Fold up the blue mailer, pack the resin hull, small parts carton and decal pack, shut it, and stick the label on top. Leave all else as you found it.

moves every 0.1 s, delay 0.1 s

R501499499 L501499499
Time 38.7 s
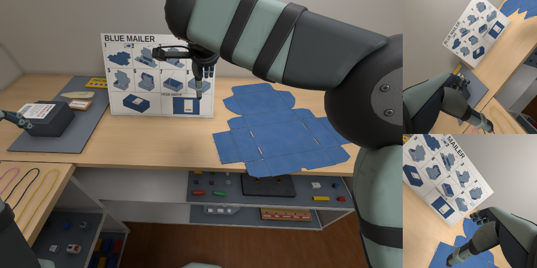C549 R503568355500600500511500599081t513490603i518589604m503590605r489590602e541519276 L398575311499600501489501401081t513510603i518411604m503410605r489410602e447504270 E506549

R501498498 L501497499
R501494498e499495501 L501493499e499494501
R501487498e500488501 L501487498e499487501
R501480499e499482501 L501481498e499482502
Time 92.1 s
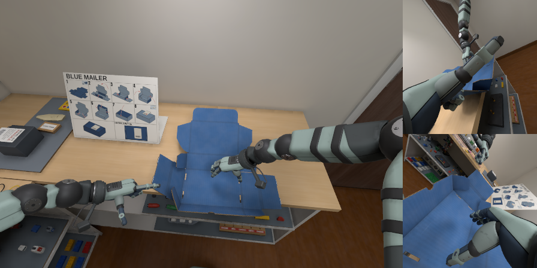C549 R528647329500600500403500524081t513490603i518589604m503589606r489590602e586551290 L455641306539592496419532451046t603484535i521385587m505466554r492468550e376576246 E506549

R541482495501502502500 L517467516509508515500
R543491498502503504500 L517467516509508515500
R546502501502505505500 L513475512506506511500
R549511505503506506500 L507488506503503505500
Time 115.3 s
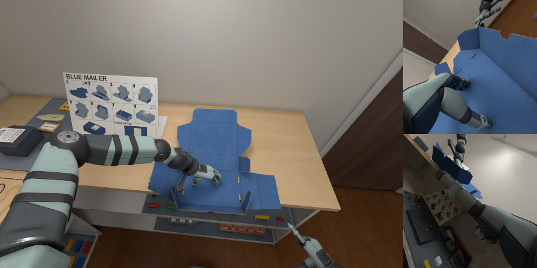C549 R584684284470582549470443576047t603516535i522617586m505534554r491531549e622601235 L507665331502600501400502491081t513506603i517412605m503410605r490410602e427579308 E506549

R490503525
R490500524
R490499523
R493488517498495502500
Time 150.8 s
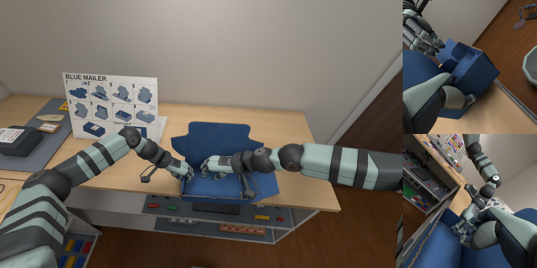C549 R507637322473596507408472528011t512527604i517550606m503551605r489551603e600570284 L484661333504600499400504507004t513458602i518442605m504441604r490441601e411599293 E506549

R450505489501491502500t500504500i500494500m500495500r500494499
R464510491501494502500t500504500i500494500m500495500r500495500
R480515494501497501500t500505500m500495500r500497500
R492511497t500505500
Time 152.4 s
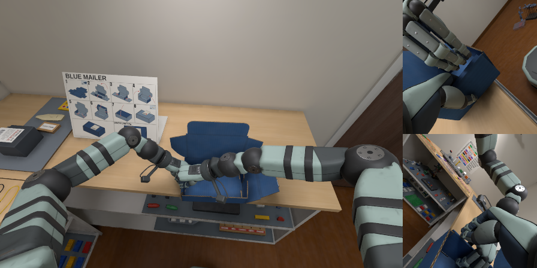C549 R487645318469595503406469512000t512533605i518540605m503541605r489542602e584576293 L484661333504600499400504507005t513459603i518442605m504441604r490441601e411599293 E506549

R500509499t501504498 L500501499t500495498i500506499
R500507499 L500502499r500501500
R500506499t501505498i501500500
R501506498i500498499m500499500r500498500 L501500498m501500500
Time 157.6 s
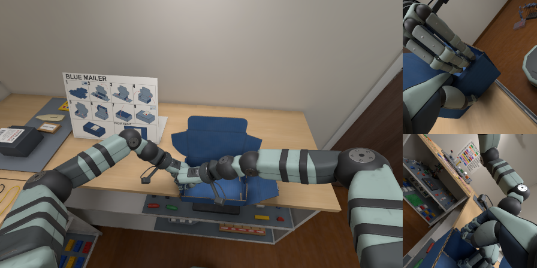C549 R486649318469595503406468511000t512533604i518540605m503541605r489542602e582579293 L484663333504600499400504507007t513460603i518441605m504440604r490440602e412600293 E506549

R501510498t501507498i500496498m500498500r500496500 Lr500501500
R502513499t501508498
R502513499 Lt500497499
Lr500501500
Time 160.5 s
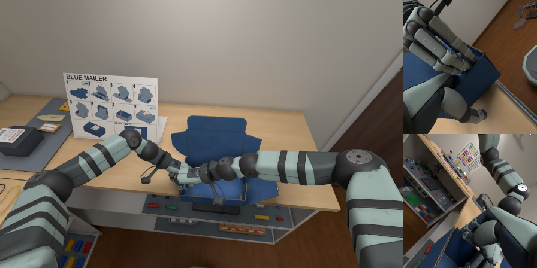C549 R485649319467594504406467511000t511534604i518538604m503540604r489538602e582580295 L484663334504600500400504507056t512493604i518425605m504423605r489427602e412600295 E506549

L504500502500500503500m500503500
L504500502500500503500m500503500
L504500501500500503500
L504500501500499503500
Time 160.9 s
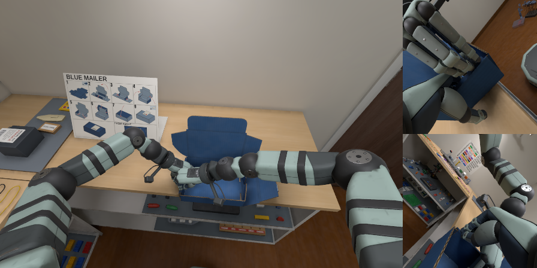C549 R485649319467594505406467511000t511534604i518538604m503540604r489538602e582580295 L485663334500600500400500506053t512493604i518427605m504427605r490428602e414600296 E506549

R502516498 L504500501500499503500
L504500501500500503500
R503516498 L504501501500500503500
L503503501
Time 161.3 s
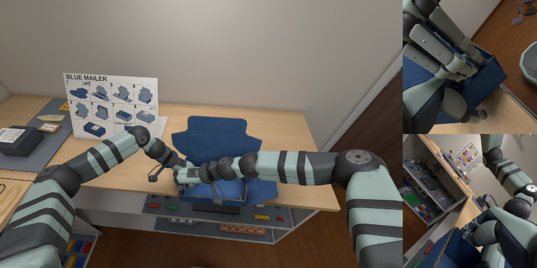C549 R485649320467594505406467511000t511534604i518538604m503540604r489538602e581580295 L487663335496600500400496505053t512493604i518428605m504428605r490428602e416599298 E506549

L501506500
L500508500
R502517498 L499509500
L499508500e502507498
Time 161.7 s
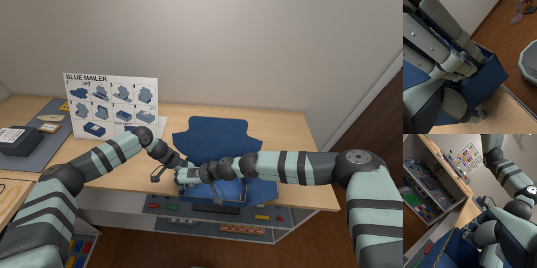C549 R485649320467594505406467511000t511534604i518538604m503540604r489538602e582580295 L488664335495600500400495505052t512493604i518428605m504429605r490428602e418599298 E506549

L498508500
L498508500m499498501
Lm499497501
hold
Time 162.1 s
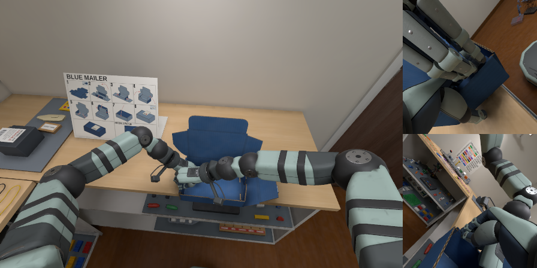C549 R485649320467594505406466511000t511534604i518538604m503540604r489538602e581580295 L488664336496600500400496505051t513493604i518429605m504430605r490428602e418600299 E506549

R502512498t502505499i499498500m500501501r500503501 Li500498501m499496501
R503503498t501494500i500510502m500511502r499509501
R503494498t501481501i500523502m499524503r499525501 Lm499496502
R501485498t501476501i501524501m499525502r500524500 Li499497500m499496501
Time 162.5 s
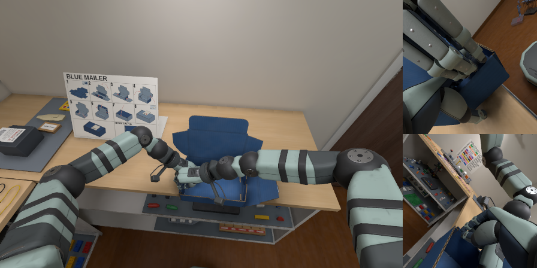C549 R486649319469595504406468512000t512532604i518544606m503546605r489544603e582579295 L489664335497600500400497505052t513493604i519429605m503429605r490428602e418600298 E506549

R506478500t501482500i499516499m501515499r501516499e509489497 L498508498501499503500
R517477502i499510498m501507498r501508499 Li498497500m499496501
R529477505500501501500i499505499m501503499r501505499
R540477507500502502500t500499500
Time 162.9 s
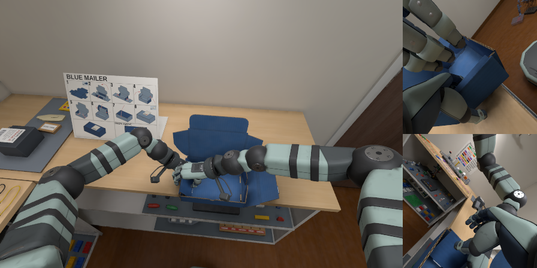C549 R490641320469595503406468512041t513512605i518565605m503566605r489565602e586575293 L488665335497600500400497505052t513493604i518428605m503428605r489426602e418601297 E506549

R546478508500503502500 Lm500496502r500502500
R548479508500503502500r500501500
R549483506500503502500e536492472
R551486504501504503500e535497468 Li498497500r500503500
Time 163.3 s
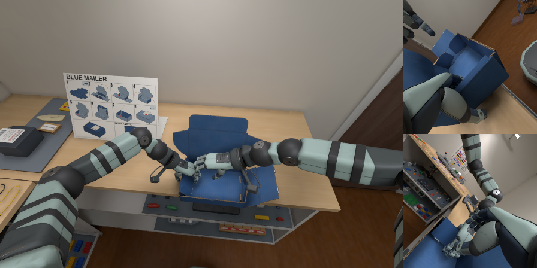C549 R509631323466594505408465516044t513511605i518567605m503568605r490568602e600568284 L488665335497600501400497505052t513493604i518428606m503429605r489426602e418600297 E506549

R551491502501504504500e532499467
R553494501501505504500e531501464
R553497499501505505500 Lm500495501
R553498498501506505500
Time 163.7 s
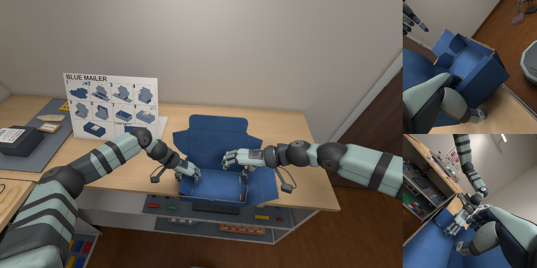C549 R531627323461592510411460522044t513511605i518567605m503568605r490568602e614567270 L488664335497600501400497505052t513493604i517428606m503429605r489427602e417600297 E506549

R553499499501506505500 Lm500494501
R552501499501505504500 Li500497500
R552504499501505504500 Lr501503500
R551508498501505505500
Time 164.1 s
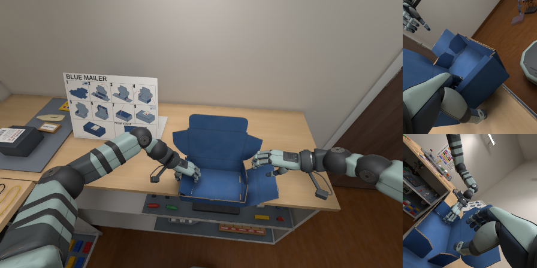C549 R553627323455588515416453528044t513511605i518567605m503568605r490568602e623569254 L488664335497600501400496505052t513493604i517428605m503429605r489427602e417600298 E506549

R551511496501505505500 Lm500494502
R550514496502504505500 Li500498500
R551515496502504505500 Lm500493502
R551516496501504505500 Lr500503500
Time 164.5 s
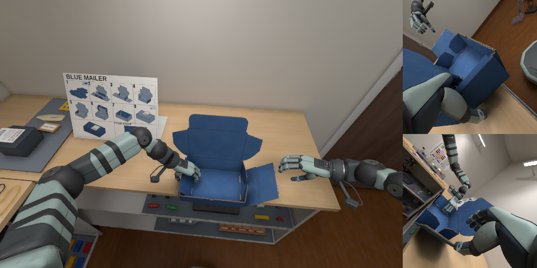C549 R575632321450584520422446532044t513511605i518567605m503568605r490568602e627572244 L488664335497600501400496505052t513493604i517428605m504429605r490427602e417600298 E506549

R538512497501504503500 Lm499493501
R518506499501502501500 Lm499492501r499503500
hold
hold
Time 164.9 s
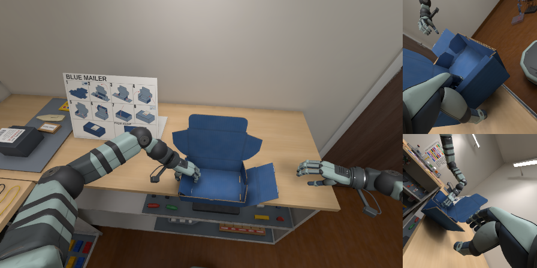C549 R589636320447582524426442534044t513511605i518567605m503568605r490568602e627574242 L488664335496600501400496505052t513493604i517428605m504429605r490428602e417600298 E506549

Lr500502500
Lm499492501
hold
R498500500
R498500501 Lm499491501
hold
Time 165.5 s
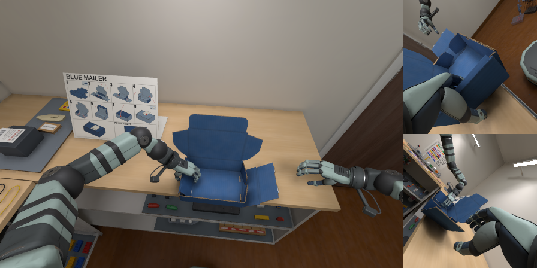C549 R588636320448582524426442534044t513511605i518567605m503568605r490568602e627574242 L488664335496600501400496505052t513493604i517428605m504429605r489428602e417600298 E506549

hold
Li501498500
R498502499
R493517497500501501500 Lm499492502
R488533495
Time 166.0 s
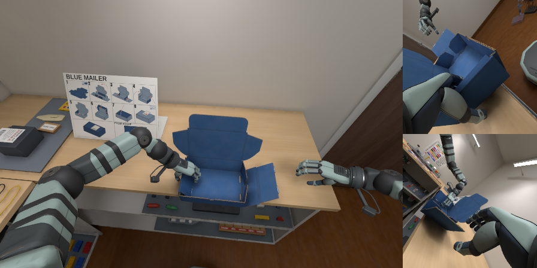C549 R588636320448582524426442534044t513511605i518567605m503568605r490568602e627575242 L488664335496600501400496505053t513493604i518428605m503427605r489428602e417600298 E506549

R484538495500501501500
R481533496e495518510 Li500499500
R475519499e496513507
R470505501501500500500
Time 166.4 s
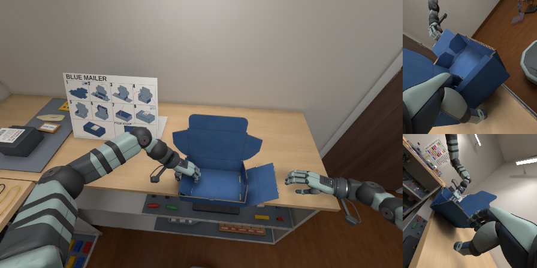C549 R582650318447581524427442535044t513511605i518567605m503568605r490568602e625581246 L488664335496600501400496505053t513493604i518428605m503428605r489428602e417600297 E506549

R469492503501498502500
R469483504501495503500 Lr501502500
R468479506502493504500
R467480506502492505500
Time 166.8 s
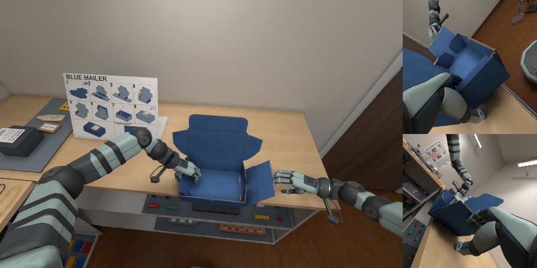C549 R569648320444579523427439532044t513511605i518567605m503568605r490568602e624582249 L488664335496600501400496505053t513493604i518428605m503428605r490428602e417600298 E506549

R464484506502492506500
R463488506502492507500
R463496506502492506500 Lr500502500
R465504506502493504500 Lr499502500
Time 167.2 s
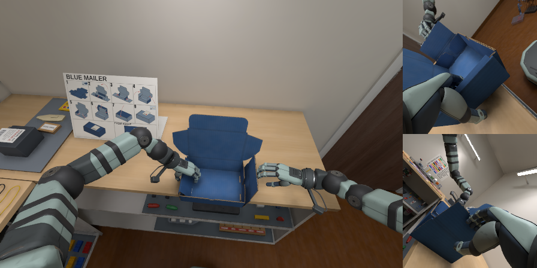C549 R554641322435574519430432522044t513511605i518567605m503568605r490568602e621583256 L488664335497600501400496505053t513493604i518428605m503428605r490428602e417600298 E506549

R471511505501495502500
R476516504500496501500
R483517504499497498500i500501500
R489515505499498494500 Lr500501499
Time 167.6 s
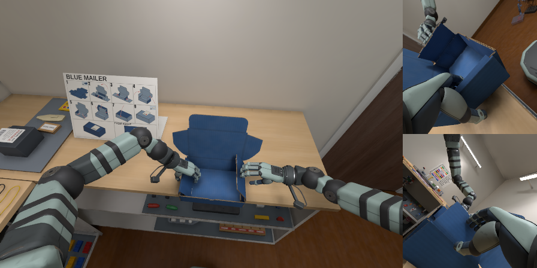C549 R542645324430570514431429514044t513511605i518568605m503568605r490568602e615588265 L488664335497600501400496505053t513493604i518428605m503428605r489428602e417600297 E506549

R493510504498498489500
R494506502497498484500i500499500m500499500e497483510
R494505501497498481500e496477512 Lr500502500
R494506500497498480500m500498500e494476513
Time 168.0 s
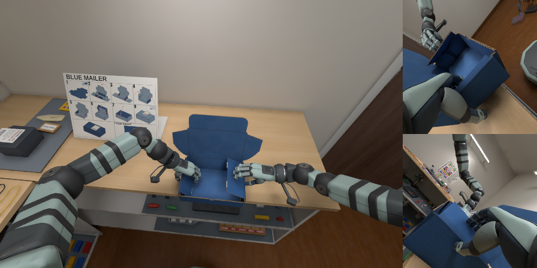C549 R539650326441580510421440514046t513510605i518568605m504569605r490568602e613585270 L488664335496600501400496505053t513493604i518428605m503428605r489427602e417600298 E506549

R494507500497499480500
R495509500497499480500
R495510500497500480500t500502499
R495510500497500480500m500499501
